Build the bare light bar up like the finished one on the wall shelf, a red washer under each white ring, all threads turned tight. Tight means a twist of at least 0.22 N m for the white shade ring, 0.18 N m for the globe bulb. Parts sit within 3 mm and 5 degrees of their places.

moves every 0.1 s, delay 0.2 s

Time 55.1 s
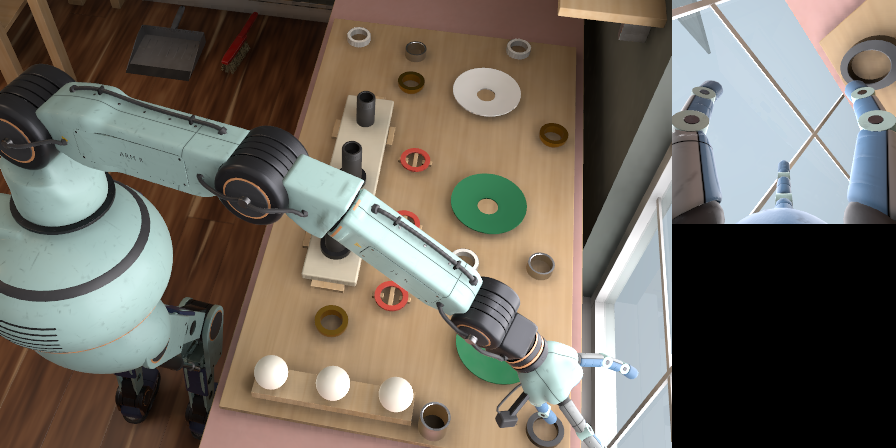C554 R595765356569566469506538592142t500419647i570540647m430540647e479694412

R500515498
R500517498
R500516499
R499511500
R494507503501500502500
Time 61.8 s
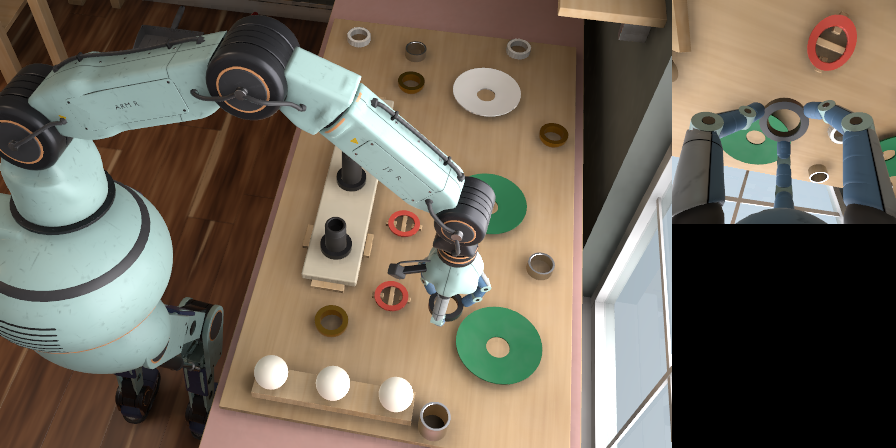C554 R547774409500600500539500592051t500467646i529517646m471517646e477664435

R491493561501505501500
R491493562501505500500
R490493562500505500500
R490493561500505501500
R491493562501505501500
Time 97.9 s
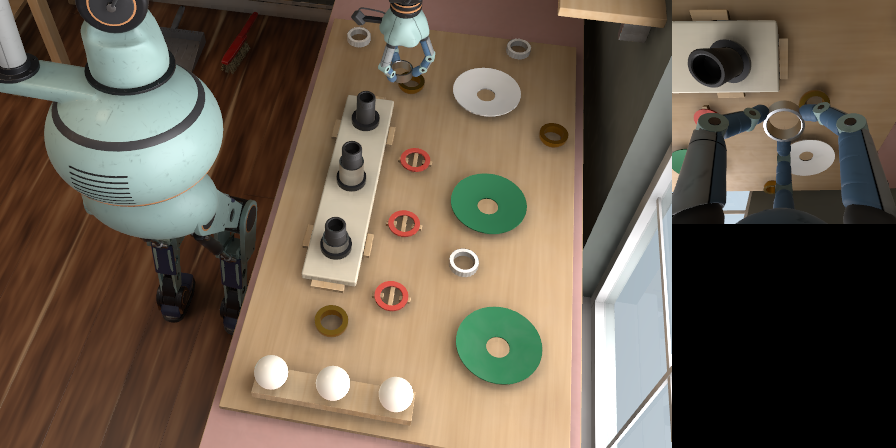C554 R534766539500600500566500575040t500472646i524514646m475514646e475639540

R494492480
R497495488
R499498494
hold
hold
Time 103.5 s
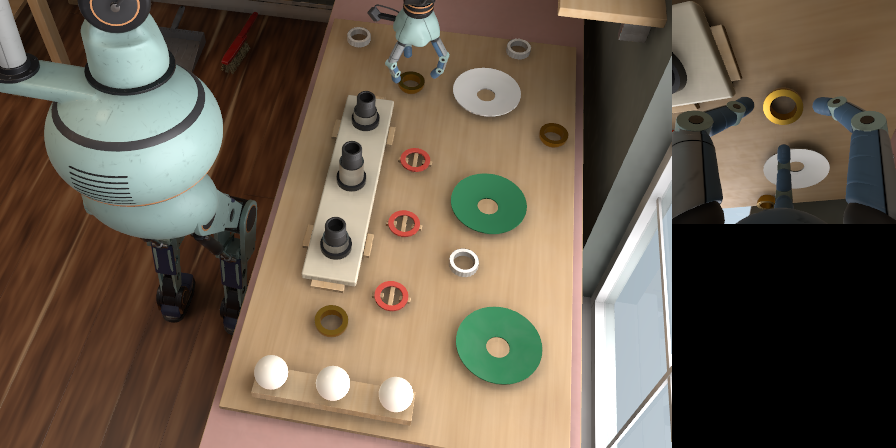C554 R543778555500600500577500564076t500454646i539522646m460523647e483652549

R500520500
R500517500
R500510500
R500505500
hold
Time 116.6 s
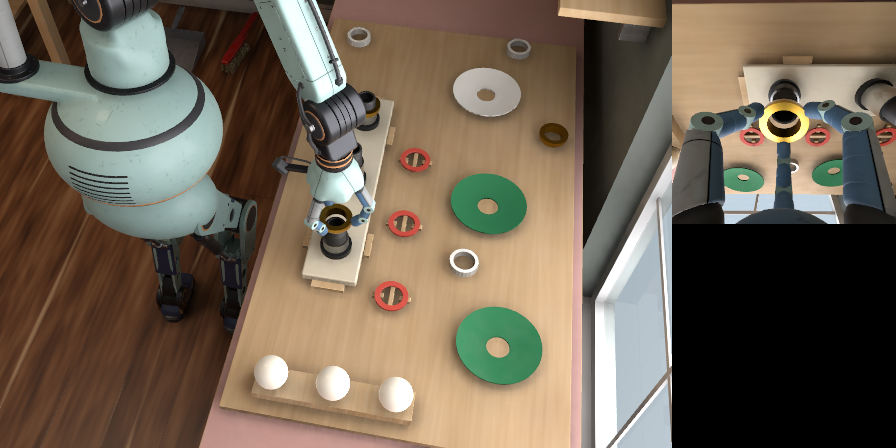C554 R501765447500600499566500575051t500467646i529517646m471516646e463635489

R500522500
R500517500
R500509500t500510497i488493496m512492496
R500503500t500503499i496497499m504497499
Rt500499500i501501500m499500500
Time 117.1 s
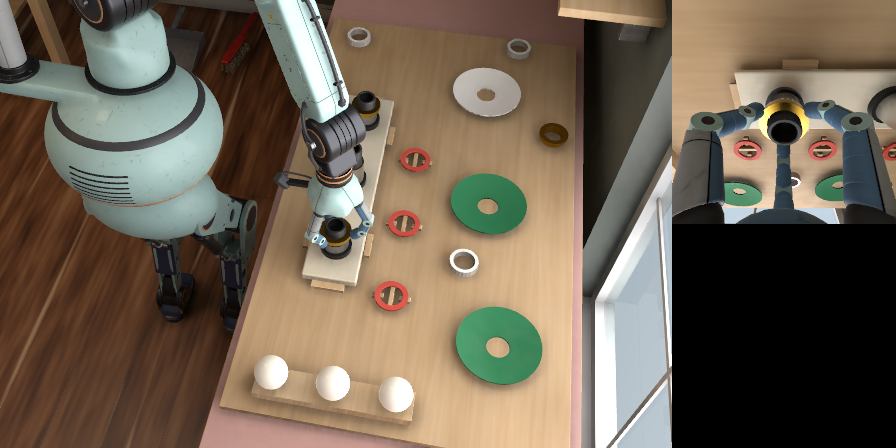C554 R501774447500600500566500575051t500466646i529516646m471516646e467641486

Rt500497500i503502500m497501500
Rt500495500i504502500m496502500
Rt500494500i505503500m495504500
R500500500m496503500
hold
hold
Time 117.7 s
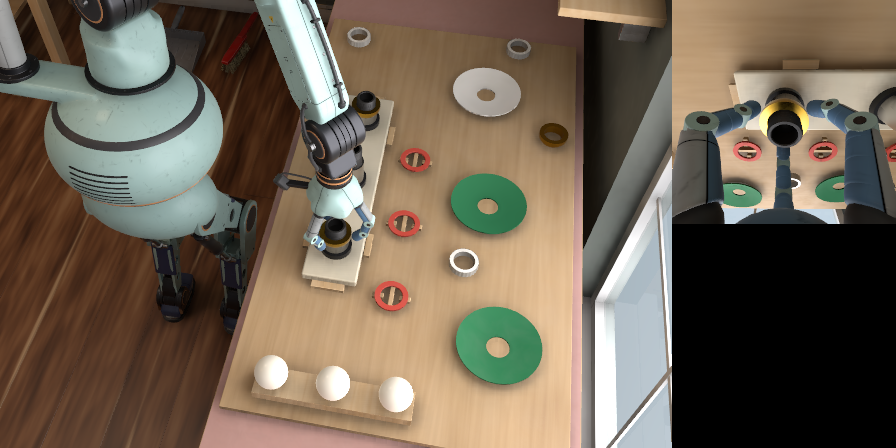C554 R501775447500600499566500575061t500461646i534519646m466519646e468641486

hold
R500493500
R500485500t500493501i506504501m494504501
R503475502500501499500t500482501i516510501m484510501
R509470505500502498500t500471500i525515500m475515500
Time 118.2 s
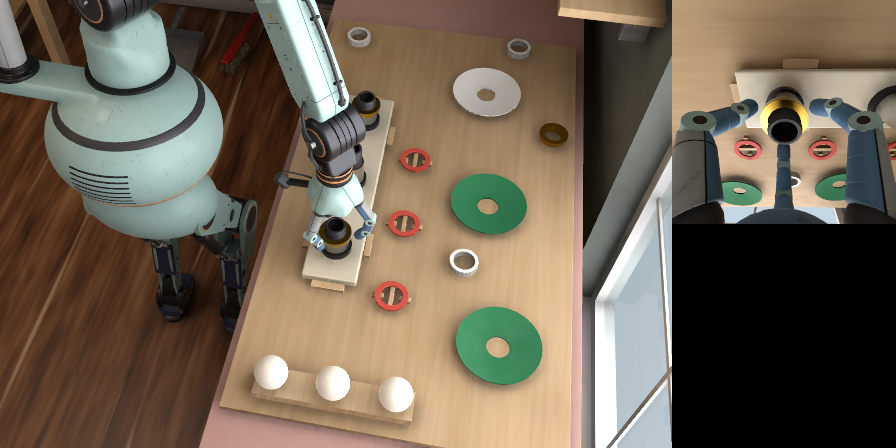C554 R501774447500600499566500575066t500459646i536520646m464520646e467641486

R520477512501504496500t500479500i522513499m478513499
R533486519501506494500t500484499i514508499m486508499
R543495524501509492500
R549501528501511490500
R551503529501511490500t500499500
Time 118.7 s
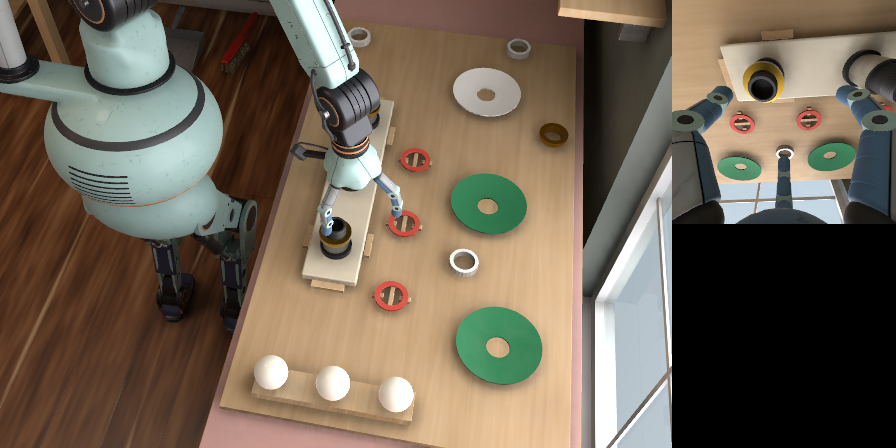C554 R513761453507600499571495570128t500428647i563536647m437536647e465635493

R552502529502510490500
R553502530502511489500
R553503530502511488500
R552503530503510488500
R553503530504510489500
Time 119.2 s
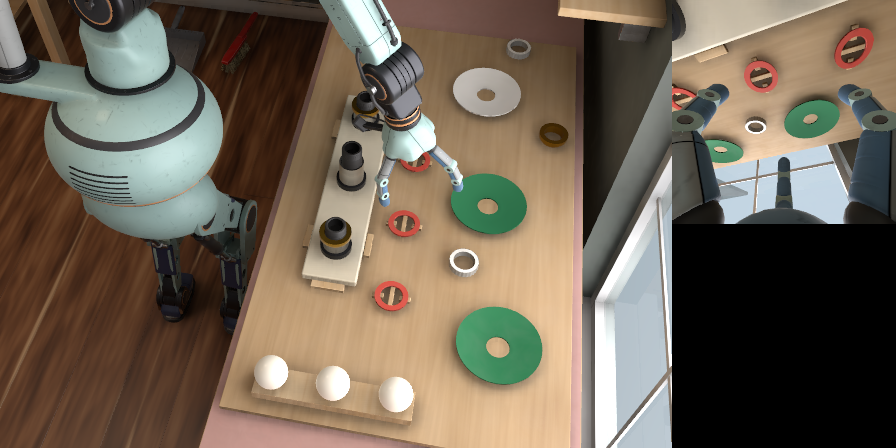C554 R541763469525597498582480553131t500426647i564537647m436537647e473639502

R552503529504510489500
R553503530504510489500
R553502530505510489500
R553503529505510488500
R553503529505510488500
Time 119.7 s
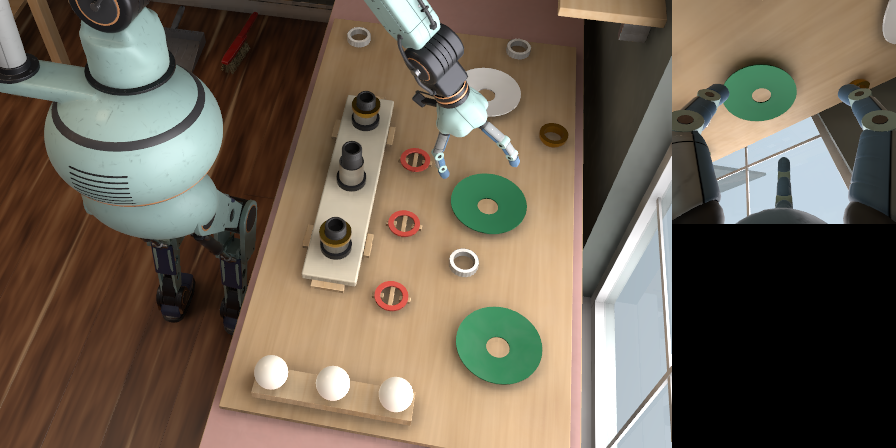C554 R570764485543590498585461535131t500426647i564537647m436537647e483648510

R553503530506510489500
R554502531506509489500
R554503530506509488500
R554503529507508488500
R552503528507508489500
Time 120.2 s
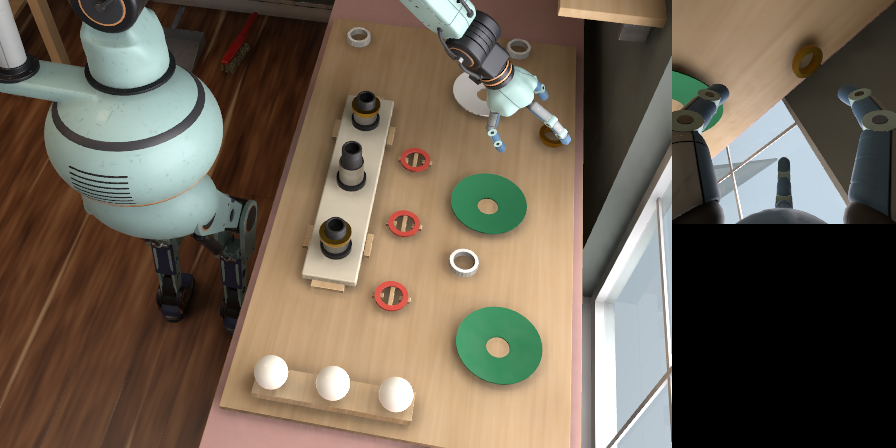C554 R596765499558582497581444517131t500426647i564537647m436537647e492662518

R545502525506507490500
R536502521505505492500
R524501513503503494500
R514501507502502496500
R507500503
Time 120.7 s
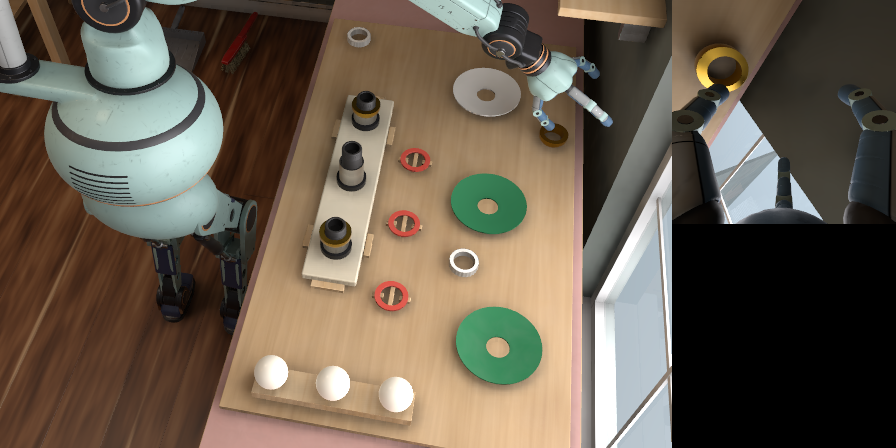C554 R622766514571570497570429499131t500426647i564537647m436537647e500682524

hold
hold
R500501499
hold
hold
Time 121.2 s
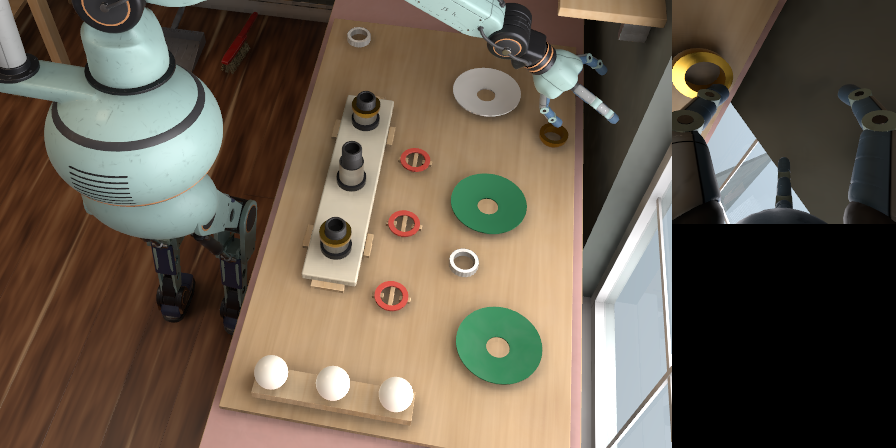C554 R625766515573568497568427497131t500426647i564537647m436537647e501687524

hold
R501500499
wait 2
R500500500
hold
R500502500
R499506500500500501500
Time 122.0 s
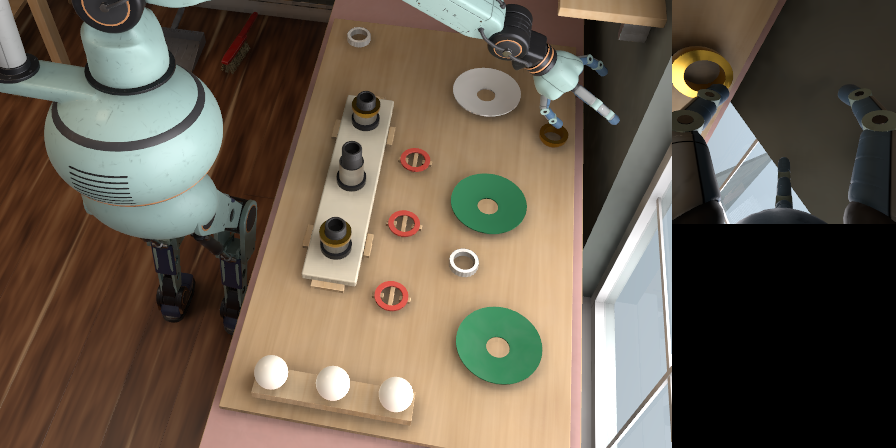C554 R625766515573568497568427497131t500426647i564537647m436537647e501687524

R499511500
R500514500500500501500
R500514500
R500512500
R496508499500500501500
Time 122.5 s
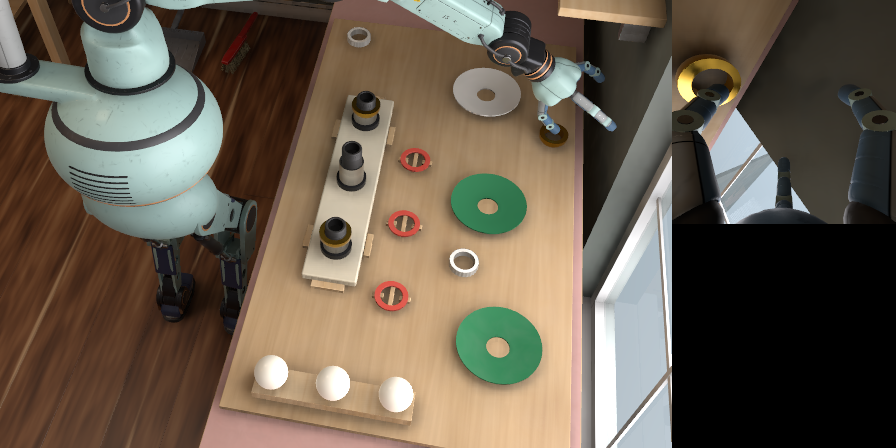C554 R625771515572569497569428497131t500426647i564537647m436537647e501691524

R489506496500500504500
R483503493500500506500
R479502492500500508500
R477503491500500509500
R477504491500500509500
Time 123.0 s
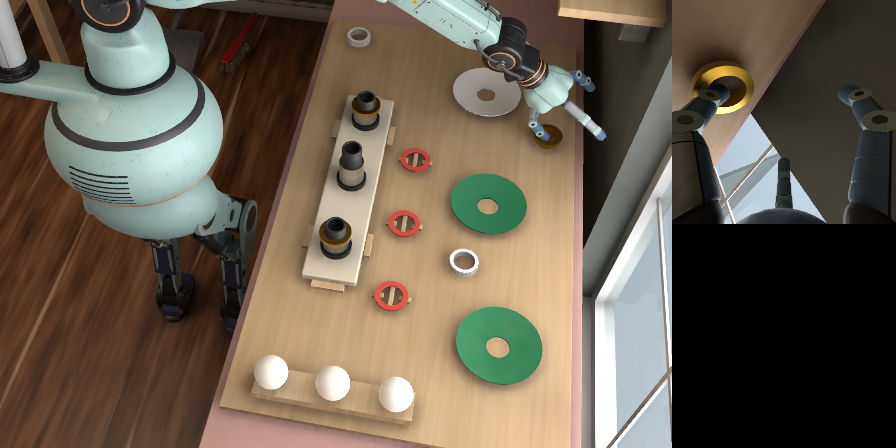C554 R620775513567574497574432497131t500426647i564537647m436537647e501689523

R477504491501500509500
R477504492501500509500
R476503491500500508500
R476504491500500508500
R479503492500500508500
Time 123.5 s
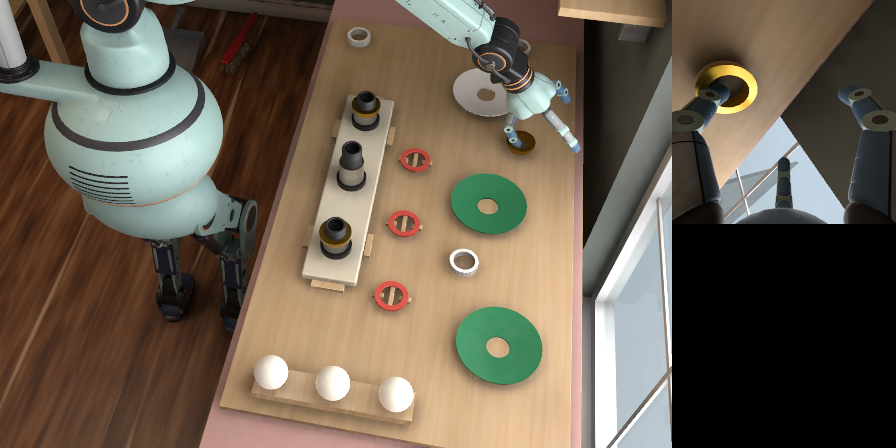C554 R607777508555584498583445497131t500426647i564537647m436537647e499680522

R484503494500500507500
R489498496500500505500
R495491498
R495490500501500505500t500513500i490494500m510494500
R490496502501501511500
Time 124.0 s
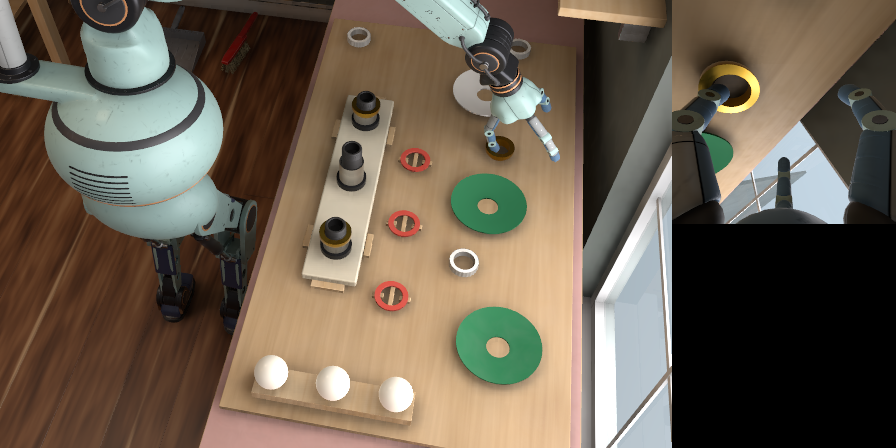C554 R597778505545589498589455497131t500426647i564537647m436537647e497675520

R484502502501501519500i490494500m510494500
R479506503501501527500t500505500i490494500m510494500
R479506502501502526500t500503500i490494500m510494500
R483504502501502519500t500504500i490494500m510494500
R490502501501501511500t500506500i492495500m504498500
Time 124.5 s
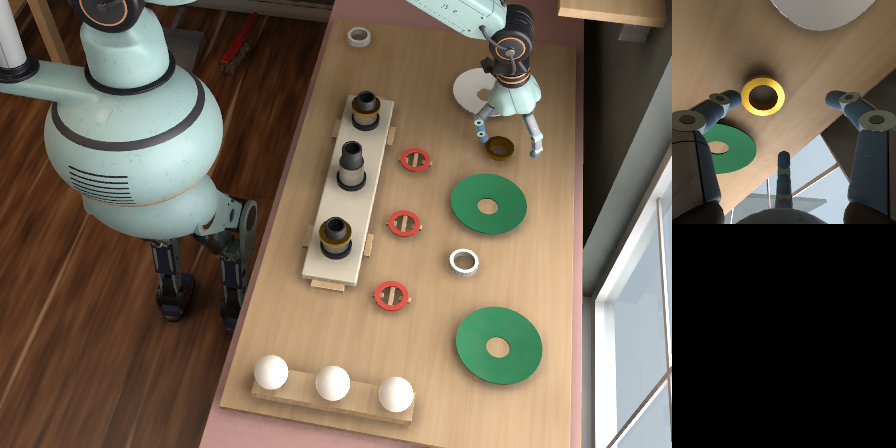C554 R590777506520598499598480495104t500439647i552530647m448530647e499680519

R496502500500500505500t500508500i496498500m504498500
R499501500t500509500i497498500m504498500
Rt500499500i499500500m501499500
Rt500507500i487492498m513492498
Rt500505500i499500500m502499500
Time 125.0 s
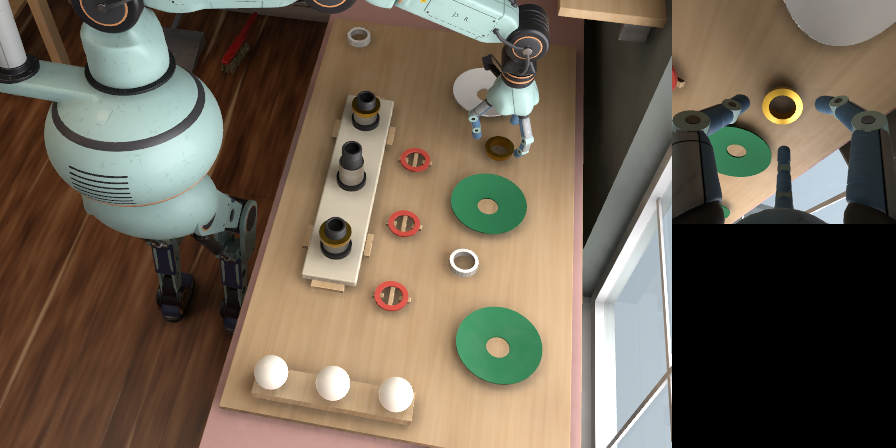C554 R585778506501600500600499493081t500450647i541524647m458524647e501692518

Rt500511499i489494498m511494498
R500503500t500501500i505503501m496503501
R499508500
R499514500500500501500i507504501
R499519500
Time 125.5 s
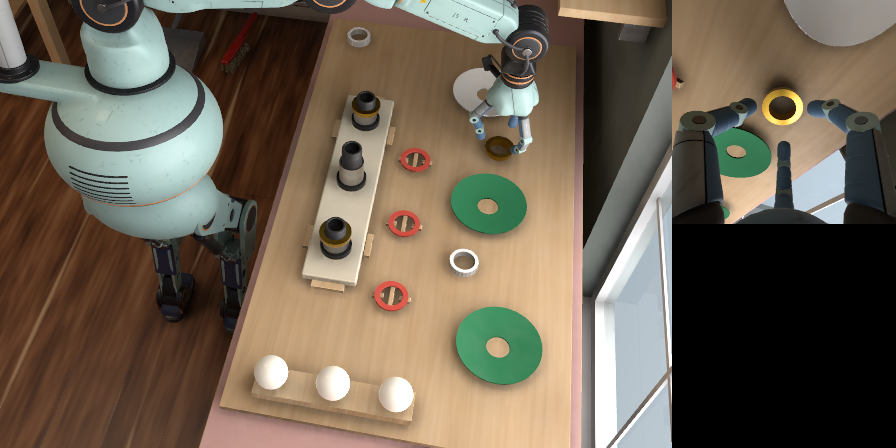C554 R585779506501600500600499493067t500456647i535520646m465520646e501692518

R500518501
R500513501
R500507500
R500503500
hold
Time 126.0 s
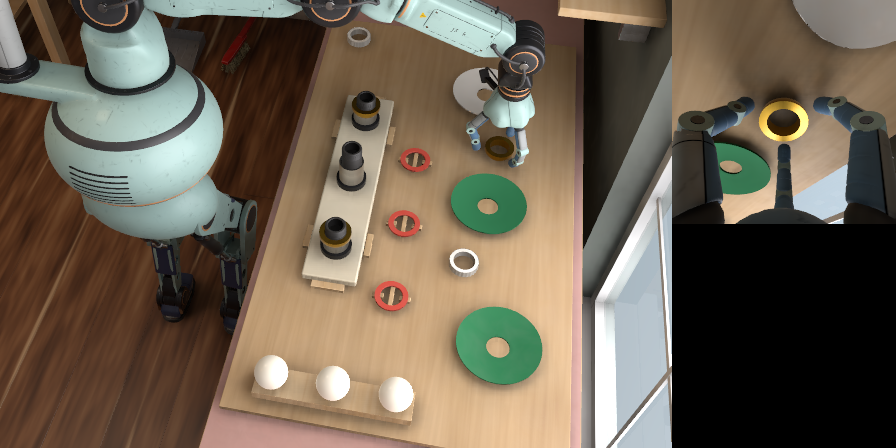C554 R584787507500600500600500493075t500454647i540523647m461523647e502699518

Rt500506500i495497500m505497500
Rt500512500i489494500m510494500
Rt500512500m510494500
Rt500509498i489494497m511493497
Rt500503500i497498500m503498500
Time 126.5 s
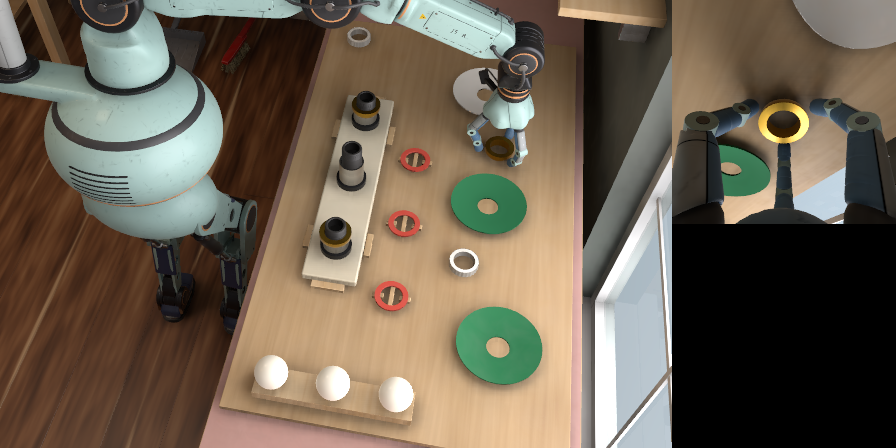C554 R584788507500600500600500493066t500459647i536521647m465521647e502699518

Rt500505498i494496498m506496498
Rt500510497i488493496m512493496
Rt500515495i482490493m518490493
Rt500513496i484491494m517491494
Rm516491495
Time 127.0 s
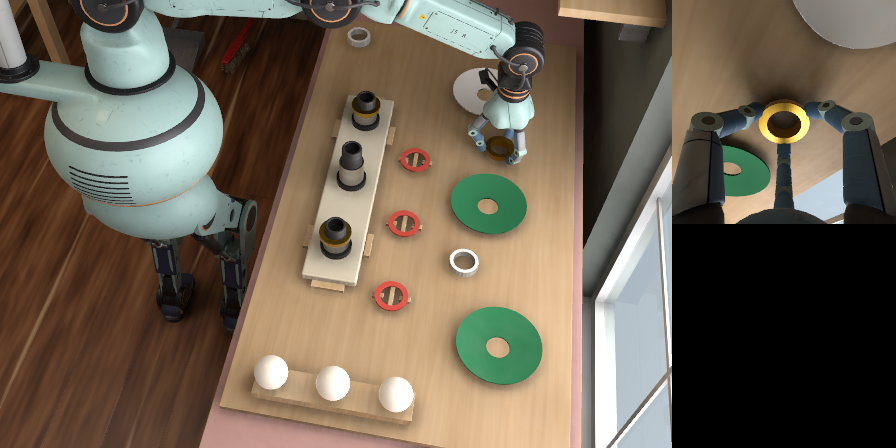C554 R584788507500600500600500493051t500466646i529517646m471517646e502699518

Rt500512497i485491495m515491495
Rm514491495
Rt500511497i486492495
Ri486492496m513492496
Rt500510497i487493496m512492496
Ri488493496m512493496
Rt500509497
Rm511493496
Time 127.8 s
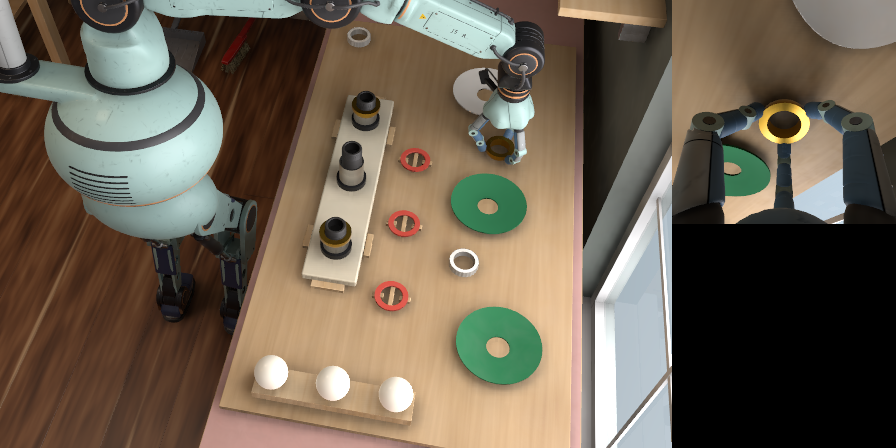C554 R584788507500600500600500493051t500467646i529517646m471517646e502699518

Rt500509498i489494497
Ri488494496
hold
R499496500t500512496i485492495m514491495
R498489500500499500500
R491484497500496500500i486492495
R480483492500491500500
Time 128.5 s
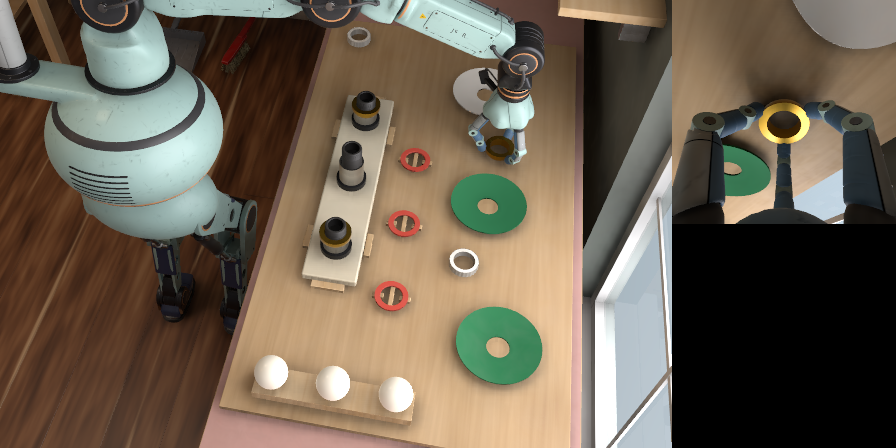C554 R584787507500600500600500493051t500467646i529517646m471517646e502698518

R467481487500486500500
R456478483500482501500
R449475481500479501500
R446475480500478501500
R446476480500477501500
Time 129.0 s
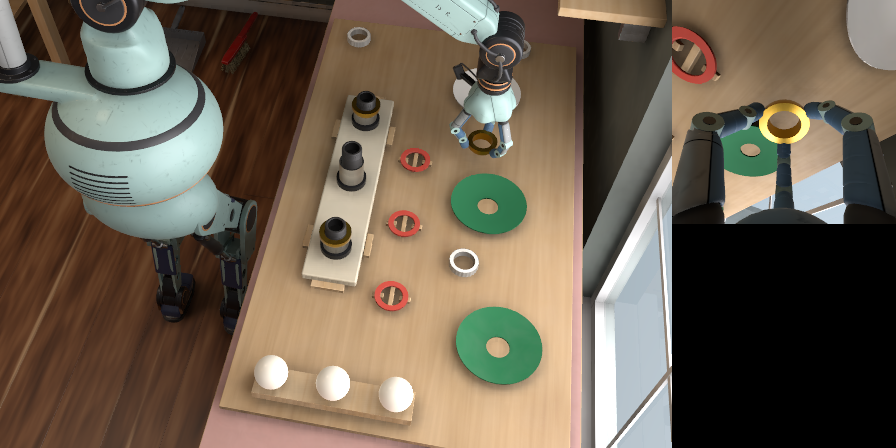C554 R571777502501600500599499513051t500467646i529517646m471517646e496672517

R446476479500477501500
R448476480499478501500
R448476480499478501500
R453478482500480501500
R459481484500483501500
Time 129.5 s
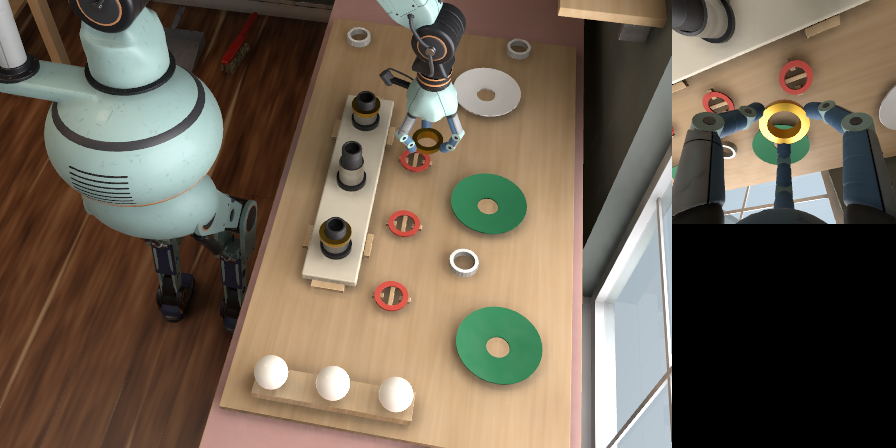C554 R542764491501600500585499553051t500467646i529517646m471517646e480643515

R471487489500487502500
R482492493500492502500
R491496497500496501500
hold
hold
